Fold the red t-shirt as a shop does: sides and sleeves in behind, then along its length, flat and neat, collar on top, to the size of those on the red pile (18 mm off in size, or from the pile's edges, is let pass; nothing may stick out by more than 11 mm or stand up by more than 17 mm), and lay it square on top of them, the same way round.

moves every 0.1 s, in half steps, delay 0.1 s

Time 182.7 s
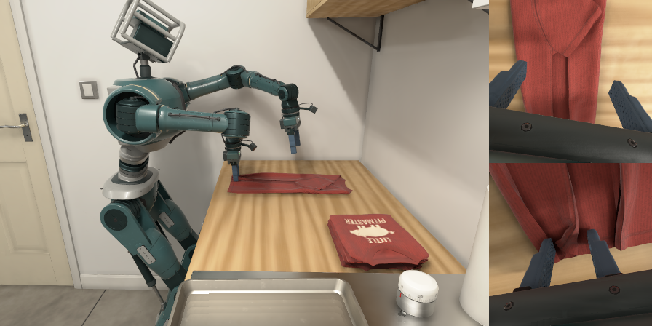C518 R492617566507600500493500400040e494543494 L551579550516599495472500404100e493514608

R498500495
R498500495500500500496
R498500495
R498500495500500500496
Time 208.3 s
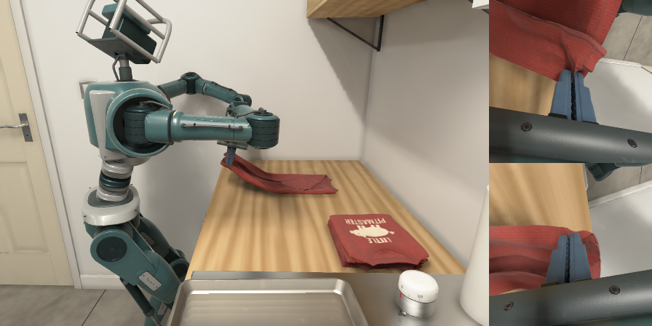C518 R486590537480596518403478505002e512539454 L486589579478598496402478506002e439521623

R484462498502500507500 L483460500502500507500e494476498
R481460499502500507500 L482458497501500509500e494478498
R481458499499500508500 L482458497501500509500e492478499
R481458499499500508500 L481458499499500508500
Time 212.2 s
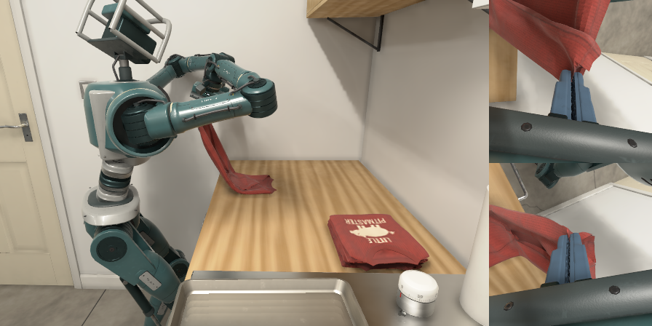C518 R460549537463591519408462505002e511519460 L460548578462592497408462505002e424503626

hold
hold
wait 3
R500496500 L497496501
R498492499501500498500 L497492501
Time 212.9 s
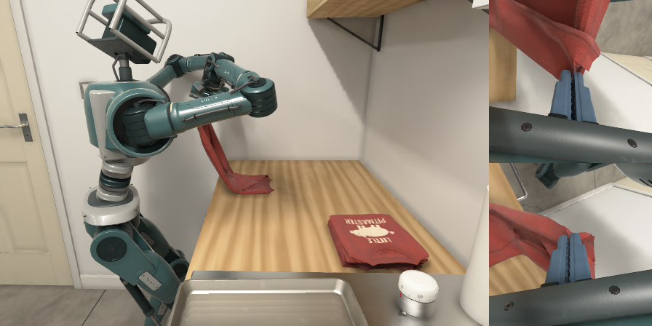C518 R460549537463591519408462505002e510519460 L460548578462592497408462505002e424503626

R496492499 L498490499
R496494499 L498492499
R499494497 L498494499501500498500
hold
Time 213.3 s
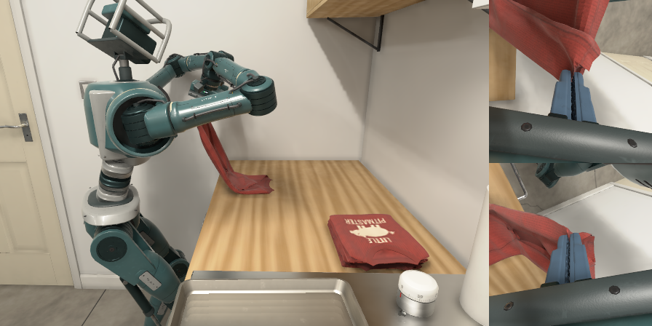C518 R459547536464591520407463505002e510518460 L460546578462592497408462505002e423502626

R501500498 L501500498
R501504498500498500500 L501504498
R503510499 L503510499
R503514499 L503516499
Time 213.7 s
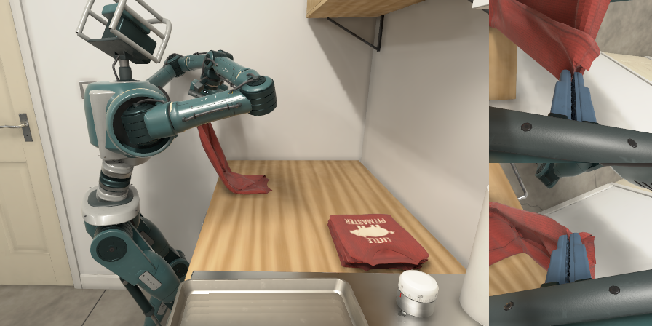C518 R459547536464591519407463505002e510518460 L460546577463593497407463505002e423502626

R505520498 L503520497
R505526498 L505524498
R505530498 L508528497
R507530498 L508532497
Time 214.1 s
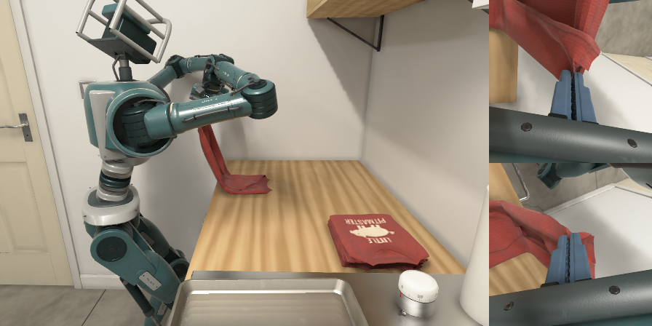C518 R460551536464591519407463505002e511520459 L461550577463593497407463505002e424504626

R510532497 L508534497
R510532497 L508534497
R510530497 L510532497e510506497
R510530497 L511530498
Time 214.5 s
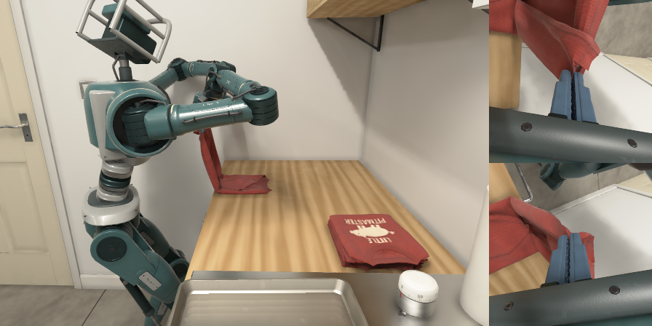C518 R462558535464591519407463505002e511524457 L462557576463593497407463505002e427507627

R514532497501500498500 L513530499499502497500
R517532500 L515534499
R519534501 L519534501
R521534501 L521534501
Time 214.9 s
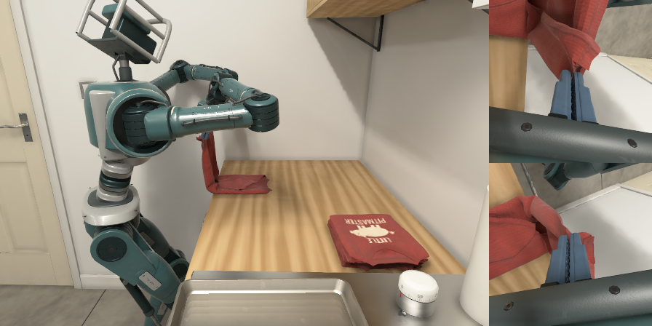C518 R465565534465592519407464504002e512528455 L465564576464593497407464506002e429509626

R522532500499502497500 L522532500501500498500
R522532500 L522532500
R522530500501500498500 L522530500500500496500
R523530500501500498500 L524532498e515508493
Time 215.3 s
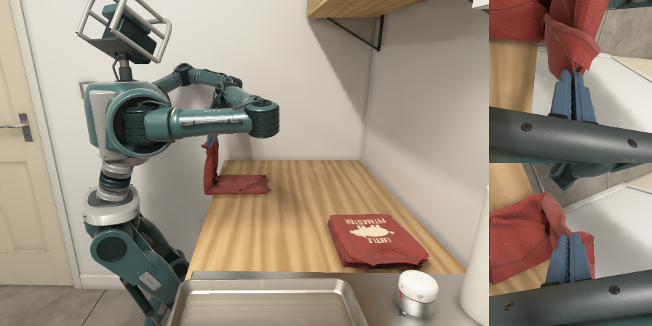C518 R469572534466592519407465505002e512532453 L470571576464593497407464506002e433512625

R526530499500500496500 L524530498
R526530499 L526530499501500498500
R526528499501500496500 L526528499500500496500
R526528499 L527528497500500496500
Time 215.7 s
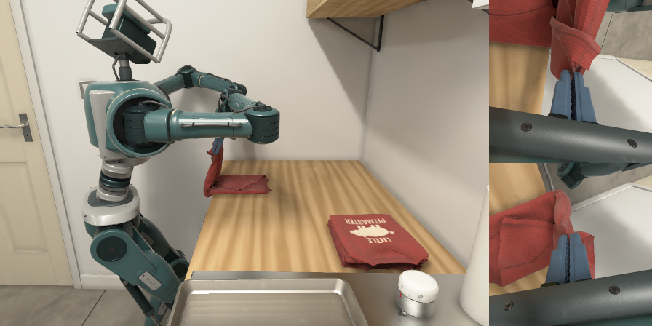C518 R475579534468593519406467505002e512535451 L475578576466594497406466506002e437515623

R526526499499500497500 L526528499
R528526500499500497500 L526528499501500496500
R528528500501500496500 L526530499500500496500
R526528499501500496500 L527528497
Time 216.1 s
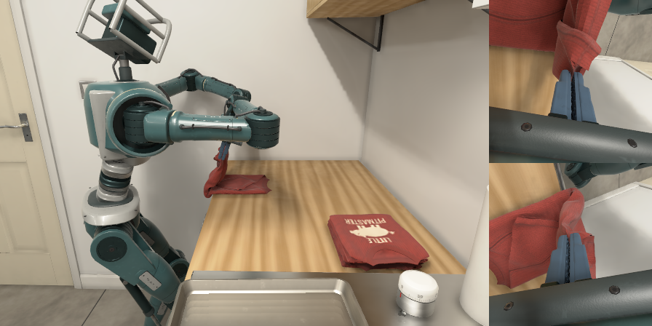C518 R480585534470594519405469505002e512538450 L481584575468595497405468506002e440518622

R526528499 L529528498499500497500
R528528500499500497500 L528528500500500496500e518508487
R528528500500500496500 L526528499
R528528500 L526526499501500496500
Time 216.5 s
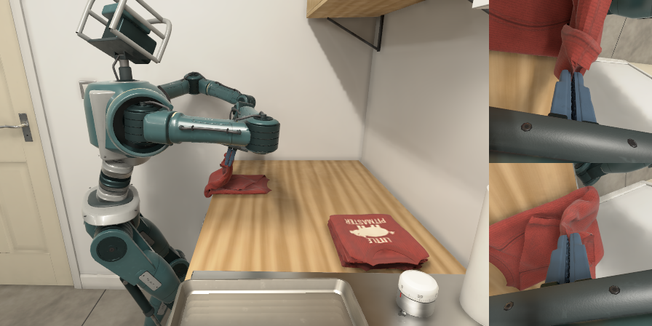C518 R486591533472594519405470505002e511541448 L486590575470595496405471506002e444521619

R526526499501500498500 L526528499
R525524501501500496500 L526526499499500497500
R523524500 L524524498500500496500
R523524500499500497500 L524522498
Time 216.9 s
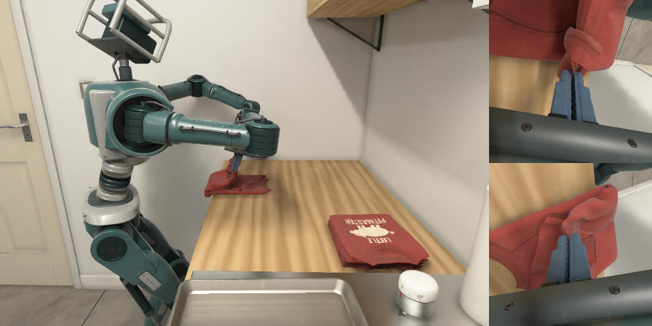C518 R492597533474595519404473505002e511543447 L492596575472596496404472506002e447524617

R523522500499500497500 L524522498
R523520500500500496500e500502500 L522522500499500497500
R522520500e500502500 L520520499500500496500
R520518499e500500500 L520518499
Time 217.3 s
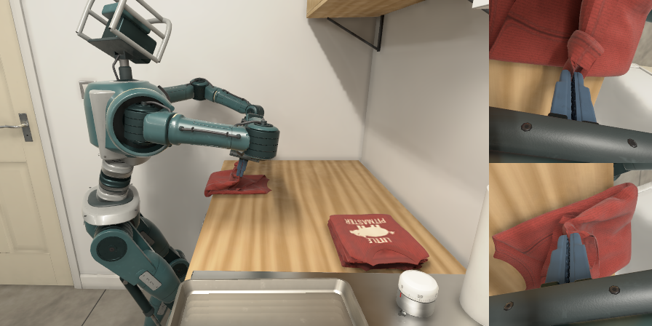C518 R497601533476595518403475505002e511545447 L497601574474596496404474506002e450527614

R518518498501500498500e499504502 L520518499501500498500
R519518501501500496500 L520518499501500498500
R519518501 L517518500500500496500
R517516500499500497500 L517516500
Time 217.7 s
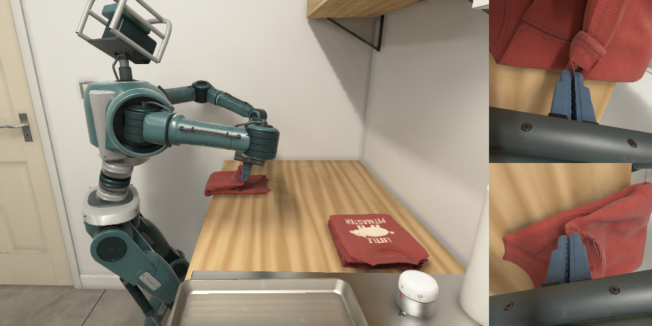C518 R501605533478596519403477505002e511545447 L501605574476597497403476506002e453530611

R515514499499500497500 L516514497
R515514499 L516514497501500498500
R515514499501500498500 L515514499
R515512499501500496500 L515512501499500497500
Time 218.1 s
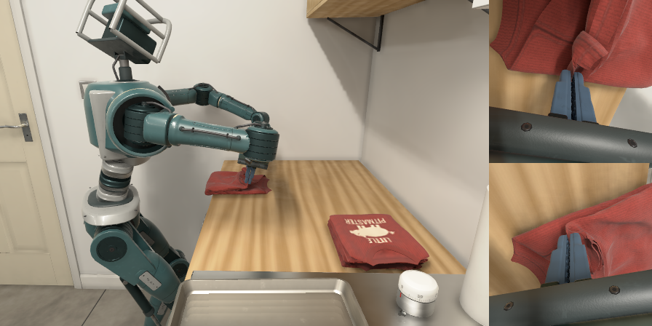C518 R504609532479596518403478505002e511547448 L505608574477597496403478506002e454532609

R513512499 L513512499499500497500
R513510500 L513510500
R508506501 L507506498501500498500
hold
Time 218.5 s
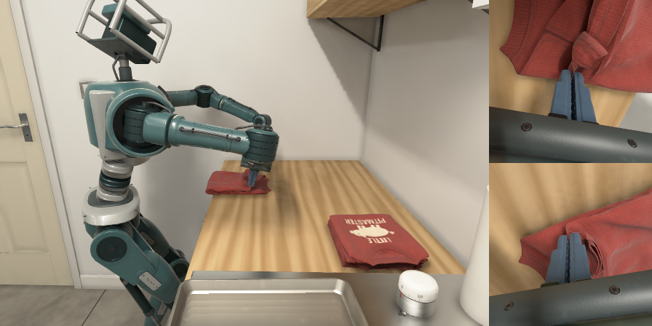C518 R507611532481596519402479505002e511548448 L507610574479598496402479506002e456534608

L500500500
hold
hold
hold
R504502501 L504502501
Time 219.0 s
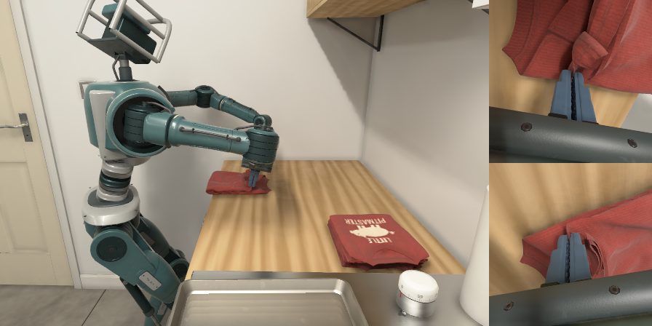C518 R507611532481596519402479505002e511548448 L508611574479598496402480506002e456535608

R507504503 L507502503e505498491
R509504504 L512504502e508500490
R513504505 L514504503e508502490
R515506506 L513506505
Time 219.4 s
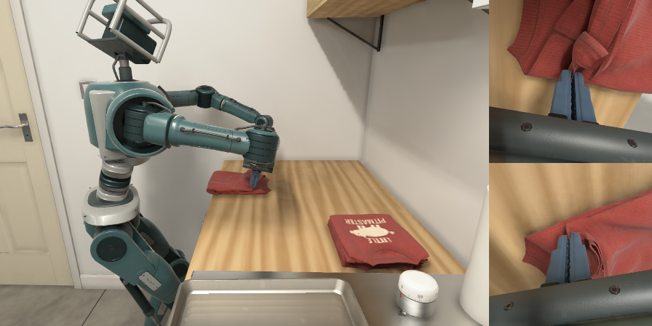C518 R509612533480596519402479505002e511548448 L510611574479598496402480506002e457534606

R515506506 L515506506
R515506506 L516506504
R515506506 L516506504
R513504505 L513504505
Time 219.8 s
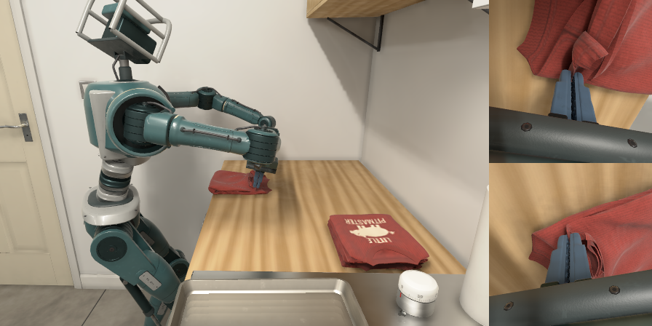C518 R512613534480596519402479505002e511549450 L513612575479598496402480506002e458536604

R509502504 L509502504500498500500
R506502502499502497500
L502502501500500500500
R500500500500500500500
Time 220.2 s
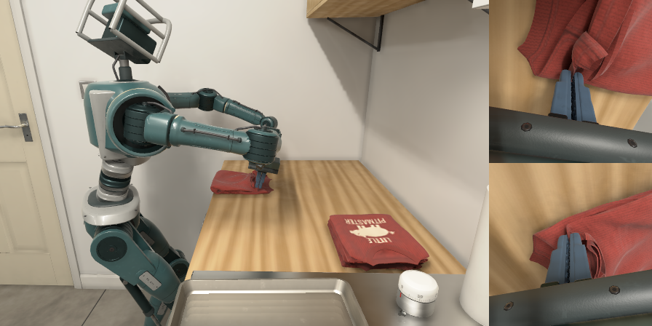C518 R514614535481597518402480506002e511549451 L514613576479598496402479505002e459537602

L500500500
hold
hold
hold
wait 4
